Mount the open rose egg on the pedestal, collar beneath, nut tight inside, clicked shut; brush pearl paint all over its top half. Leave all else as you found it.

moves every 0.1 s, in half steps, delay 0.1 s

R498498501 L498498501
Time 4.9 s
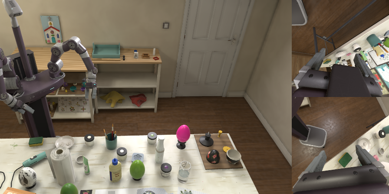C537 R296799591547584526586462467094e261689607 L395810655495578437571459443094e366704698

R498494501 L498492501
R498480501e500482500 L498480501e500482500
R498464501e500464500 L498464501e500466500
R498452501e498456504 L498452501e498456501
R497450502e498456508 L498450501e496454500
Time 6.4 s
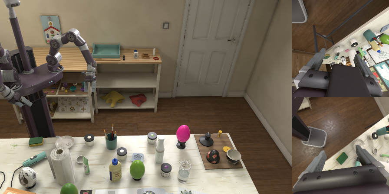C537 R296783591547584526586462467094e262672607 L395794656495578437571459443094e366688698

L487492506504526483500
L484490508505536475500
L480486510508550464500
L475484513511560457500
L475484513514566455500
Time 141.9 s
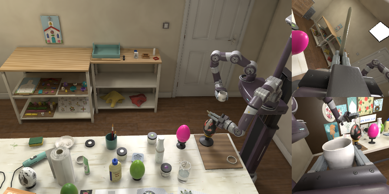C537 R680803662490502401400500510073e668736729 L626774575432500573553431550010e697718560

L511496517499502503500
L521494536496504505500
L534492564493508512500
L545488590491510515500
L551488603492512517500
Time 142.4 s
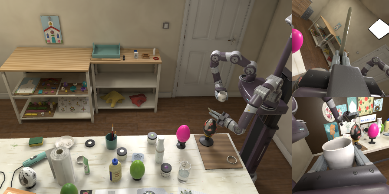C537 R680803661490502400400500510073e667735729 L630773583434499575557435550010e698716564

L554488610490514518500
L555488612491514520500
L557488611491516520500
L557490608490516518500
L559490607490514518500
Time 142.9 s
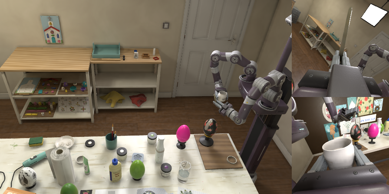C537 R680803662490502400400500510073e667736728 L644770612443495582573451548010e699708577

L561490611490514521500
L560490609490514521500
L562490608490514521500
L562490608488516522500
L562492605486516523500
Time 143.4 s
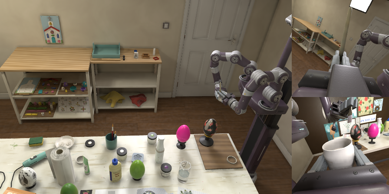C537 R680803662490502400400500510073e667735728 L660768642454494588585470543010e701704593

L564496604486514523500
L564502604485512524500
L559510595483510522500
L541532564487506518500
L522556531492502510500
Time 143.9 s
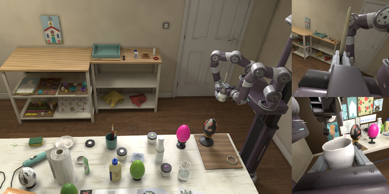C537 R680803662490502400400500510073e667735728 L676768670465498594594495535010e707701613

L508568509
L503570501498500501500
L501558497
L502540496
L500520496
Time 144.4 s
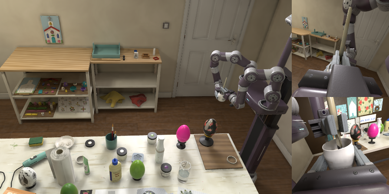C537 R680803662490502401400500510073e667735728 L678785674466500594594501534010e700716619

L498506497
L507500500
L514498503
L503498498
L491498494
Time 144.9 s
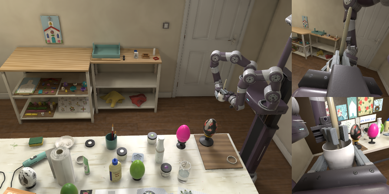C537 R680803662490502400400500510073e667735729 L679788675466500594594501534010e699719619

L495498496
L507496500
L510482501
L504462500
L503438498
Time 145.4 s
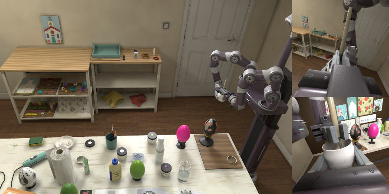C537 R680803662490502400400500510073e667735728 L679787674466501594594501534010e700717619

L500422493503500501500
L483428470508496497500
L462444444512490492500
L443464418513486491500
L433480403513482491500
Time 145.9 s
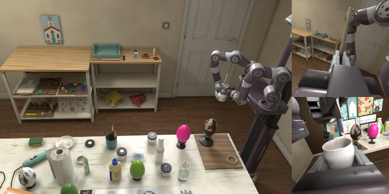C537 R680803662490502400400500510073e667736729 L674770668462498593593496538010e705703612

L432490397512478490500
L432494394512478490500
L432496394512478492500
L435498394509478492500
L435500394509480492500
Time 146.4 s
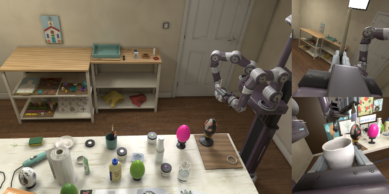C537 R680803662490502401400500510073e667735729 L656767641446492584583483552010e701704595

L437502393509480492500
L437504391507480493500
L439506389507480493500
L442510390509482492500
L443512392508482490500
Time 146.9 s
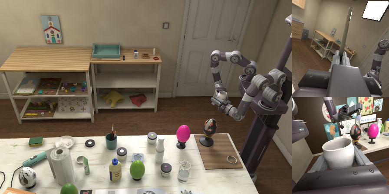C537 R680803662490502401400500510073e667735729 L638768612432491572572473564010e699708580

L443516389506482491500
L448522389507484493500
L454532391508484490500
L460542393507486488500
L469554396507488486500
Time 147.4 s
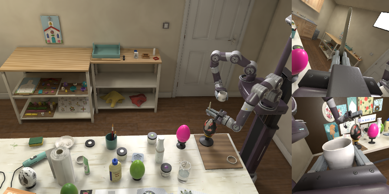C537 R680803662490502401400500510073e668735729 L622773582422492562560463571010e695718567

L481566403508490483500
L497572428508494483500
L510572456506498484500
L517554489505500490500
L519532514
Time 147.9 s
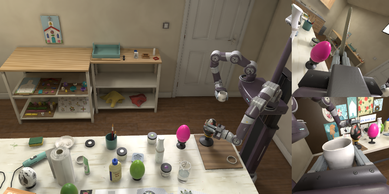C537 R680803661490502401400500510073e668735729 L618791561418499557550450571010e694734555

L511512517
L505502508
hold
L503498501
L504498502
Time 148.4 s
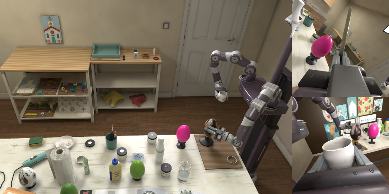C537 R680803662490502401400500510073e667735729 L620795563418500557549448570010e694736555

L509496511
L512494519499502503500
L511490517498502504500
L509486511495500503500
L511474514490500506500
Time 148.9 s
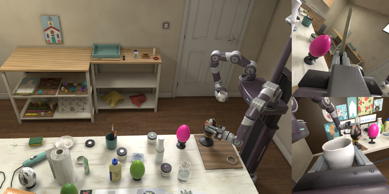C537 R680803661490502401400500510073e667736729 L622794565418499557550450571010e695735556

L515460519484502512500
L519452526476502518500
L523450533469502522500
L526454538464502525500
L528464539461502528500
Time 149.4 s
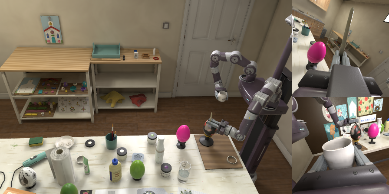C537 R680803661490502400400500510073e667736729 L626784570418500557555472579010e698724560

L530470543459502529500
L530476543457502530500
L530484543457502530500
L529490541457502530500
L526494538459502529500
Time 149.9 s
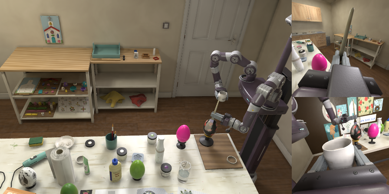C537 R680803661490502400400500510073e667736729 L633777581418500557556521580010e703714567

L522494531462502526500
L517488520471502521500
L511482514479500516500
Re498500501 L516472525488494508500e524474534
Re503498498 L526470545497488502500e529464546
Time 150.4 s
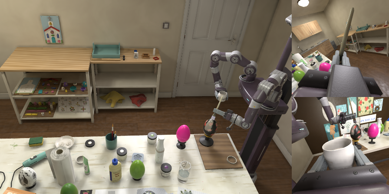C537 R680803662490502400400500510073e667735729 L638774588419500558548557567010e706711572

L534508568503486501500e508490542
L536554579504486500500
L520586561506484498500
L503596534507486496500
L496580509507488496500e445570499
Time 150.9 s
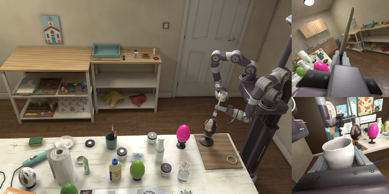C537 R680803662490502401400500510073e668735728 L645782605411499546538556574010e706714582

Re498500501 L494554494505490497500e454550491
L497528492503494498500
hold
L503498501
hold
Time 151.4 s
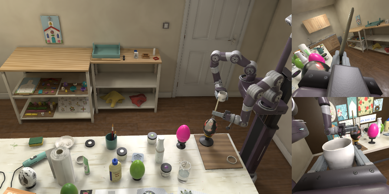C537 R680803661490502401400500510073e668735728 L644795605408500540534552578010e698726582

hold
L497498492
L495498484500498500500
L494496480
L493494478
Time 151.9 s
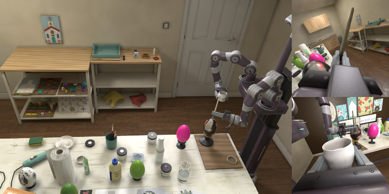C537 R680803662490502401400500510073e668735728 L643795604408500539534552578010e698726581

L495490484502500499500
L498484489503500498500
L496472486511500495500
L494460480519498493500
L492452472527498490500
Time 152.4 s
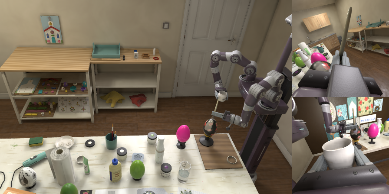C537 R680803662490502401400500510073e668735728 L641792600408501540535547581010e699723579

L489450464535500487500
L486454459542500485500
L484462456546498483500
L483468454548498482500
L483476454549500480500
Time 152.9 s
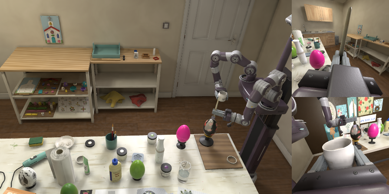C537 R680803662490502401400500510073e668735728 L637780591408500539539511591010e702712575

L484484456549500480500
L485488455548498479500
L487492461545498481500
L488494467541498483500
L493488478535500487500
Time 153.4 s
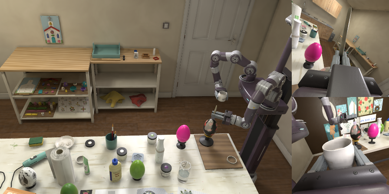C537 R680803662490502401400500510073e668735728 L632776579408500539536461585010e702710569

L498480485525500491500
L493470471514494496500
L488470451503488498500
L484510427497486499500
L485554413495484503500
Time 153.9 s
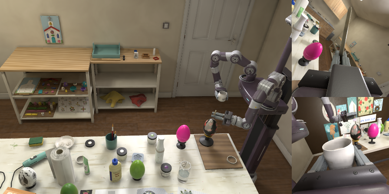C537 R680803662490502400400500510073e668735728 L629771570406500535528442576010e703707566

L494586428493482504500
L504596457494482502500
L510580486493484500500
L514556507493488500500
L512526511
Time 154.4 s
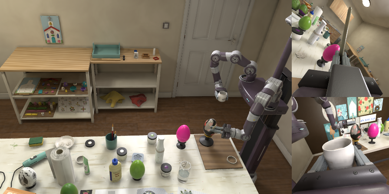C537 R680803661490502401400500510073e668735728 L627791555402499522519447583010e699726557

L506508506
hold
hold
L503498508
L506500517
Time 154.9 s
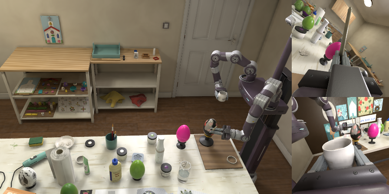C537 R680803661490502401400500510073e668735728 L628795556402500519516448584010e699729558

L508498523
L508494523
L505490516498500501500
L503486512497500502500
L505472516488502503500
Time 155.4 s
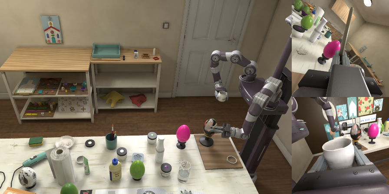C537 R680803661490502401400500510073e668735728 L629795560402500519516449585010e698727560

L508460523479502504500
L508452531471500507500
L509450540462500508500
L509454544456502509500
L510462548453502508500
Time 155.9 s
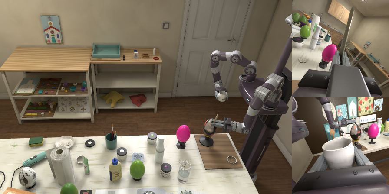C537 R680803661490502400400500510073e668735728 L631784566402500518518471594010e700717566

L511472550452502510500
L511478550450502511500
L511484550447500510500
L511488550447500510500
L510494546452502510500
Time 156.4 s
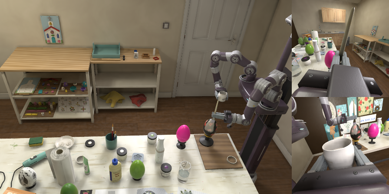C537 R680803661490502400400500510073e668735728 L633777579402500519518521596010e702710576

L509500540456502509500
L507504533462502508500
L507506529465502505500
L508506523473500506500
L506500517482500505500
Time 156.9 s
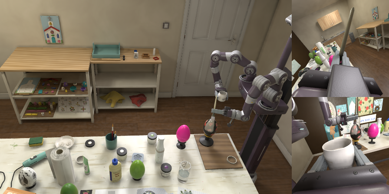C537 R680803662490502401400500510073e668735728 L635778590402500520516560578010e702710583

L505484511487500501500
L504470507491500501500
L504476502
hold
hold
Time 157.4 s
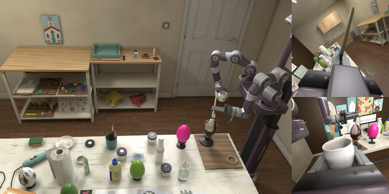C537 R680803662490502400400500510073e668735728 L636774593402500520514569571010e704706586

hold
hold
L511496517503506498500
L520494539507512496500
L531492571513522491500
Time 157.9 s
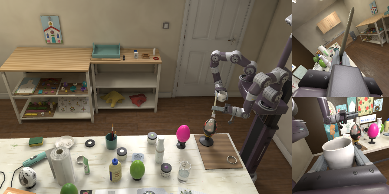C537 R680803662490502401400500510073e668735728 L636774594402501521516568571010e704706586

L542490599520532487500
L552490614524538485500
L556490618525540484500
L559488622527544483500
L560488620525544484500
